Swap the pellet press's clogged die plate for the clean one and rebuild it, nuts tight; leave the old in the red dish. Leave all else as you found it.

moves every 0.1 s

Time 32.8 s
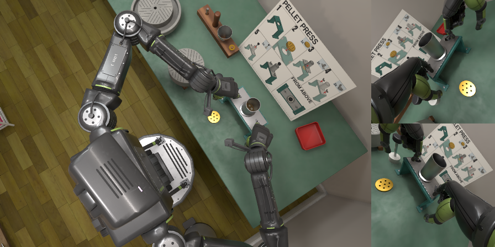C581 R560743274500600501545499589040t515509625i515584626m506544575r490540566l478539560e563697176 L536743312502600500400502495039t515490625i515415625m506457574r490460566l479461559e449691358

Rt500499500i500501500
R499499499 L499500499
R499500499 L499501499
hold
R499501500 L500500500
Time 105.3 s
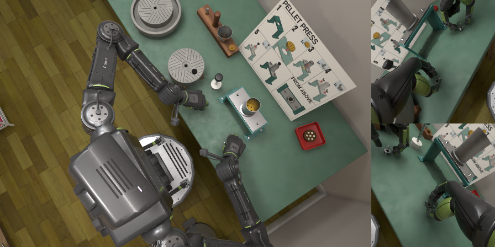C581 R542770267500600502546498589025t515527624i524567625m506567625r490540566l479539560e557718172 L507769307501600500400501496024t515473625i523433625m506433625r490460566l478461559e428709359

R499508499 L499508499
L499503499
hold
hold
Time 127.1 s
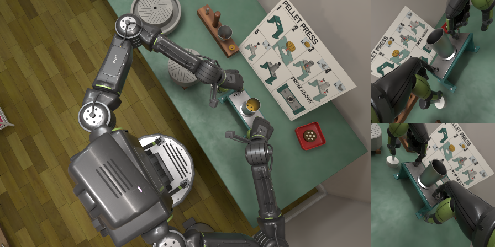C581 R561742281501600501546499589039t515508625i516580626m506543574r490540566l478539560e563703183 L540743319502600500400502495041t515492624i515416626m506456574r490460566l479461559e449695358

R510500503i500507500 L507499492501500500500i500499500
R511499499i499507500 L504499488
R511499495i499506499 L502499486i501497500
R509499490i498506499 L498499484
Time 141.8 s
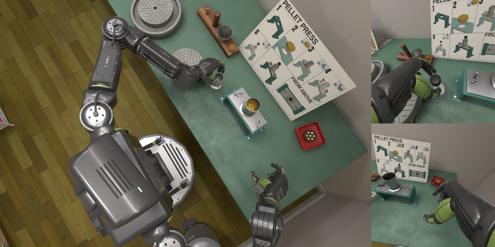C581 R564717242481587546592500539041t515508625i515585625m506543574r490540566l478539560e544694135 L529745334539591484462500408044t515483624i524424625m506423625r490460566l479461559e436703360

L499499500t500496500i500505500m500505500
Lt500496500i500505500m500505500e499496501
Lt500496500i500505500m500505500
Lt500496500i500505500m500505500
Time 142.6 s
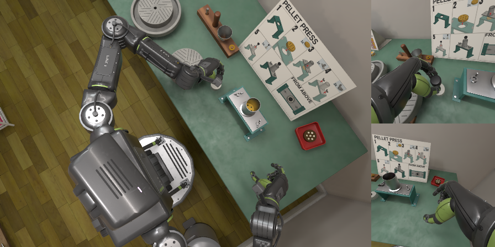C581 R564717242481587546592500539041t515508625i515585625m506543574r490540566l478539560e544694135 L529745334539591484462500408028t515477625i524434626m506434625r490460566l479461559e436702360

L499499500t502478494i499509497m500508497r500500497l500500498
Lt503471490i498514496m500512495l500500497
Li498514496r500500497
Lt503473490i498516495m499514494r500500497l501500497
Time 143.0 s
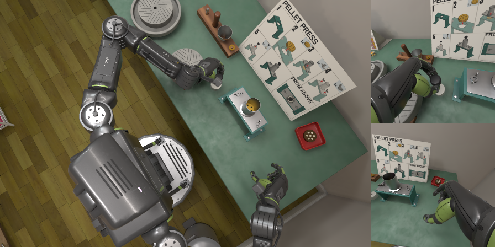C581 R564717242481587546592500539041t515508625i515585625m506543574r490540566l478539560e544694135 L529745334539591484462500408024t515473624i524434626m507434625r490460563l479461556e436702360

Lt503473491r500500497
Lr500500497l501499498
Lr500500497l500500498
L499492500
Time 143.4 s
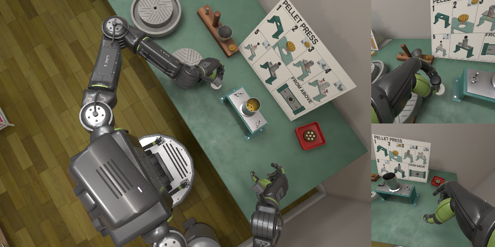C581 R564717242481587546592500539041t515508625i515585625m506543574r490540566l478539560e544694135 L529745334539591484462500408024t515474624i525434625m506435625r490460559l479460553e436702360

L499480500m500513495r500499498l500499498
L499466500
L499456499
L500450499i497515495r499499499l500499499
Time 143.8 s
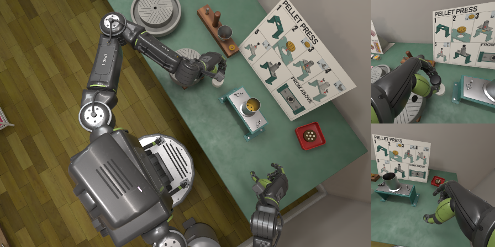C581 R564717242481587546592500539041t515508625i515585625m506543574r490540566l478539560e544694135 L529729334539591484462500408024t515474624i525434625m507435625r491459558l479459552e436697360

L500449499499500500500e507476501
L499449500
L499448500r500499499
L501451497
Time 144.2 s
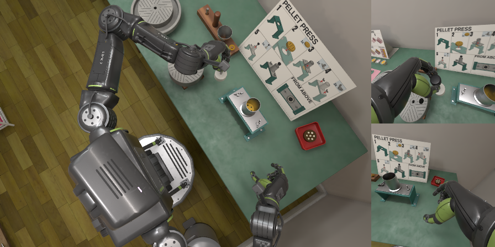C581 R564717242481587546592500539041t515508625i515585625m506543574r490540566l478539560e544694135 L529707334539591484462500408024t515474624i524434625m507435625r490458557l479458551e439687360

L504454495
L508461490e520478493
L514470483
L521480476
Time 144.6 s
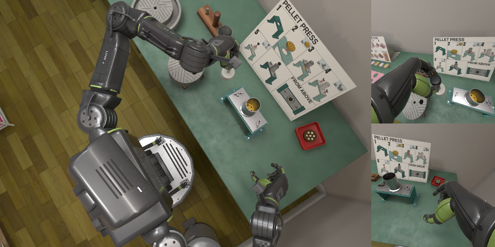C581 R563717242481587546592500539041t515508625i515585625m506543574r490540566l478539560e544694135 L533693330539591484462500408024t515474624i524434625m507435625r490458556l479458551e448678357

L527490470
L531496466
L532499465e540489477
L528500468
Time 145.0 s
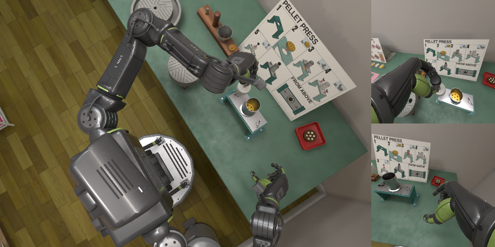C581 R564718242481587546592500539041t515508625i515585625m506543574r490540566l478539560e544694135 L549691314538591484462500408024t515474624i524434625m507435625r490458556l479458551e466674349

L521500476t504473491r500499499
L512499485
L503499495
hold
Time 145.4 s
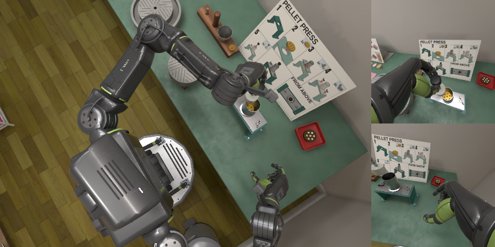C581 R564717242481587546592500539041t515508625i515585625m506543574r490540566l478539560e544694135 L554691308539591484462500408024t516474624i524434625m507435625r490457556l479458551e473672343

hold
hold
L504500490
L509502481
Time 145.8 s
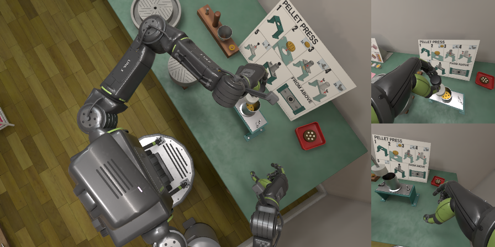C581 R563717242481587546592500539041t515508625i515585625m506543574r490540566l478539560e544694135 L555692306539591484462500408024t516474624i524434625m507435625r490457556l479458551e475672342

L507505483
L503506491
L500503497
hold
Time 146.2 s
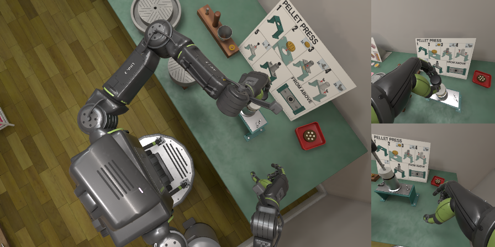C581 R564718242481587546592500539041t515508625i515585625m506543574r490540566l478539560e544694135 L557694302539591484462500408024t516474624i524434625m507435625r490457556l479458551e478673340

hold
hold
L499499500
L499500500
L498502500
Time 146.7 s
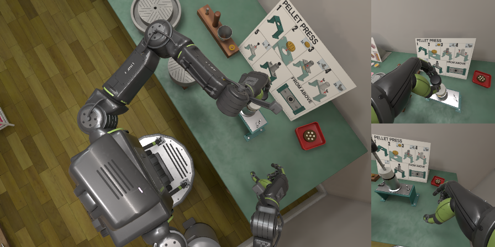C581 R564717242481587546592500539041t515508625i515585625m506543574r490540566l478539560e544694135 L557694302539591484462500408024t516474624i524434625m507435625r490457556l479458551e478673340

L498503501
L498503501
L498503500
L498502500
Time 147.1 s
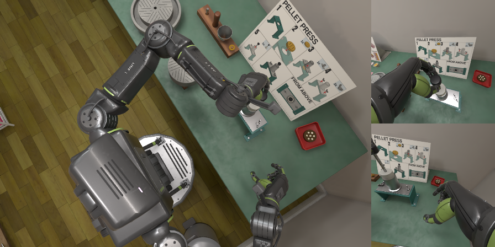C581 R564717242481587546592500539041t515508625i515585625m506543574r490540566l478539560e544694135 L557696302539591484462500408024t516474624i524434625m507435625r490457556l479458551e478674340

L499501501
hold
hold
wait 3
L497498500
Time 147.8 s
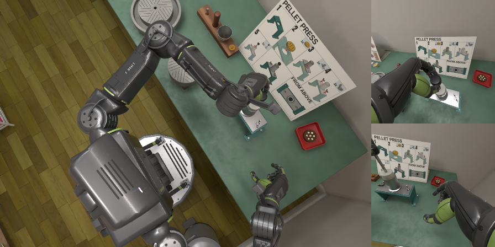C581 R564717242481587546592500539041t515508625i515585625m506543574r490540566l478539560e544694135 L557697302539591484462500408024t516474624i524434625m507435625r490457556l479458551e478675340

hold
hold
L498499501
hold
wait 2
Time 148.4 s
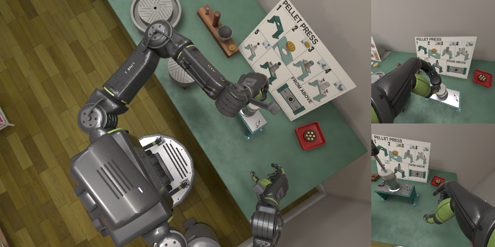C581 R564717242481587546592500539041t515508625i515585625m506543574r490540566l478539560e544694135 L557697302539591484462500408024t516474624i524434625m507435625r490457556l479458551e478675340

L499510499
L500521498
L501527499e501512502
L500527499e500510502
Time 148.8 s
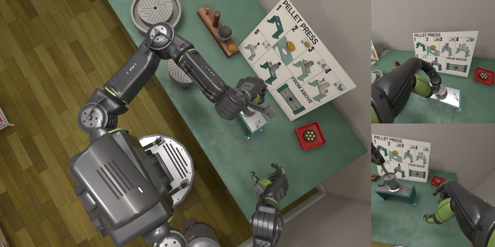C581 R564717242481587546592500539041t515508625i515585625m506543574r490540566l478539560e544694135 L558707301539591484462500408024t516474624i524434625m507435625r490457556l479458551e479679341

L499525500e500512502
R498499500 L498520500
L498511500
hold
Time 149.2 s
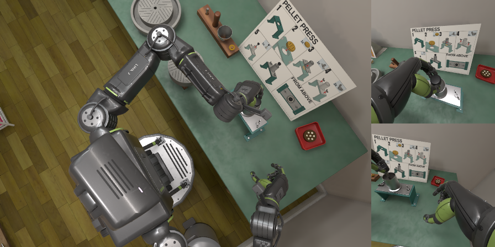C581 R564718242481587546592500539041t515508625i515585625m506543574r490540566l478539560e544694135 L558714301539591484462500408024t516474624i524434625m507435625r490457556l479458551e478683342

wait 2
L498499500
L498501500
L499503500
L499504501
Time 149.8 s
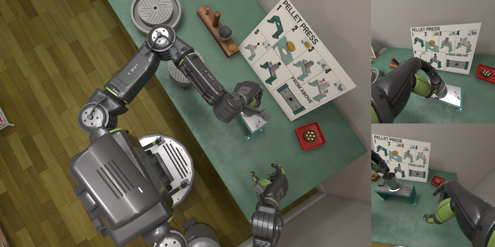C581 R564718242481587546592500539041t515508625i515585625m506543574r490540566l478539560e544694135 L558715301539591484462500408024t516474624i524434625m507435625r490457556l479458551e479684342

L499504500
L498498500
hold
hold
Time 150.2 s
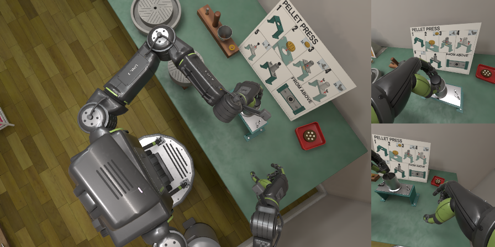C581 R564718242481587546592500539041t515508625i515585625m506543574r490540566l478539560e544694135 L558715301539591484462500408024t516474624i524434625m507435625r490457556l479458551e479684342

hold
hold
Lt501473490i497516494
Lt501479494i498512497m499509497
Lt501493498i499504499m500503499
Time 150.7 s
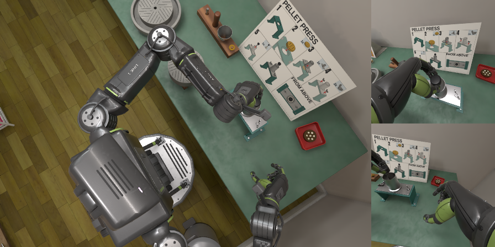C581 R564718242481587546592500539041t515508625i515585625m506543574r490540566l478539560e544694135 L558715301539591484462500408024t516474624i524435625m506435625r490457556l479458551e479684342

Lt501501500i500499500m500499500
Lt501503500i500497500m501497500
Lt501504500i500495500m500495500
Lt500515500i500483500m500483500r500500503l500500503
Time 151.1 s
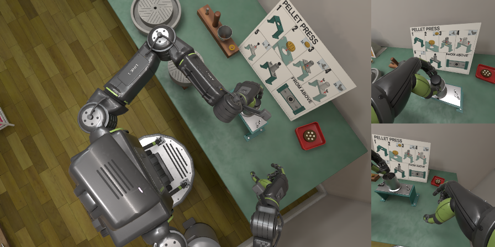C581 R564718242481587546592500539041t515508625i515585625m506543574r490540566l478539560e544694135 L558715301539591484462500408033t517478624i524430626m507430625r490457556l479458551e479684342

Lt499513500i500486500m500485500r500501504l500501503
Lt499508500m500490500r500502507l501502506
Lt499502500i499498500r500501504l500502504
L498497501t499500500r500499503l500500503
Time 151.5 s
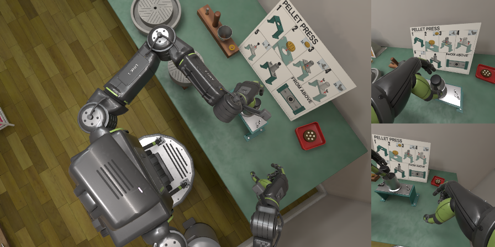C581 R564718242481587546592500539041t515508625i515585625m506543574r490540566l478539560e544694135 L558715301539591484462500408057t516489624i524417626m507417625r490459562l479461557e479684342

L494488502i500501500r500500502l500500502
L489479504
L483474507r500500502
L478474510r500500502l500500501
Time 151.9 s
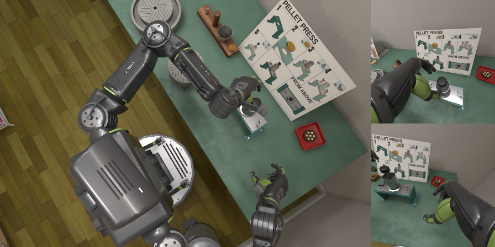C581 R564718242481587546592500539041t515508625i515585625m506543574r490540566l478539560e544694135 L554708303539591484462500408056t515489624i524418626m506417625r490459564l479461558e476681343

L471480514r500501501
L463486518r500501501e468486518
L459490521e460484520
L457491521e459493519
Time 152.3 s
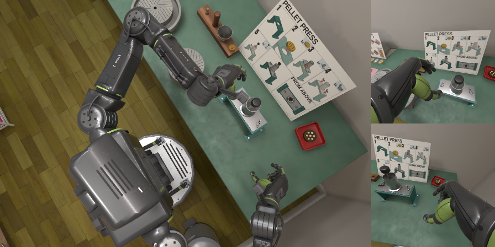C581 R564717242481587546592500539041t515508625i515585625m506543574r490540566l478539560e544694135 L537701311539591484462500407056t515489624i524418626m506417625r490460566l478461559e462675351

L457492521e458499517
L460492520
L467493516
L477495512
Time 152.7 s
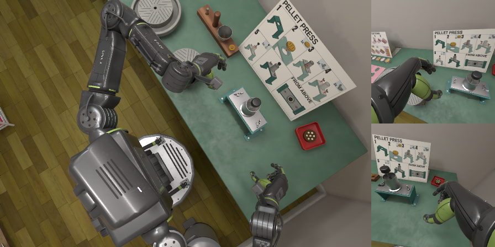C581 R563717242481587546592500539041t515508625i515585625m506543574r490540566l478539560e544694135 L521698319539591484462500408056t515489624i524418626m506417625r490460566l478461559e445676357

L488497506
hold
hold
hold
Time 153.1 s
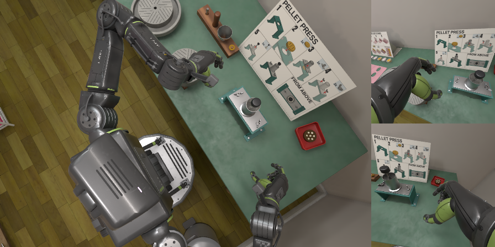C581 R564718242481587546592500539041t515508625i515585625m506543574r490540566l478539560e544694135 L519698320539591484462500408056t515489624i524418626m506417625r490460566l478461559e441676358

hold
hold
hold
hold
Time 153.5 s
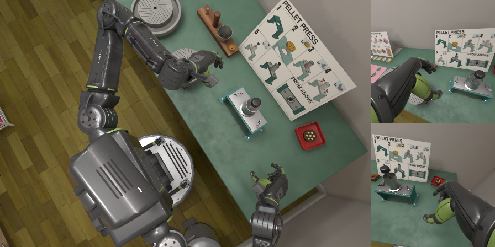C581 R563718242481587546592500539041t515508625i515585625m506543574r490540566l478539560e544694135 L519698320539591484462500408056t515489624i524418626m506417625r490460566l478461559e442676358

hold
hold
hold
hold
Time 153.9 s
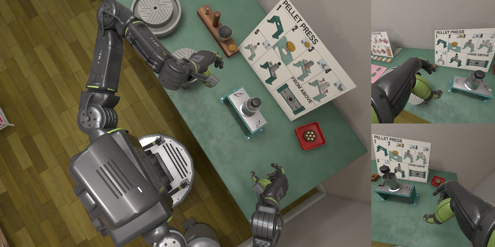C581 R564718242481587546592500539041t515508625i515585625m506543574r490540566l478539560e544694135 L520698320539591484462500408056t515489624i524418626m506417625r490460566l478461559e442676358

done
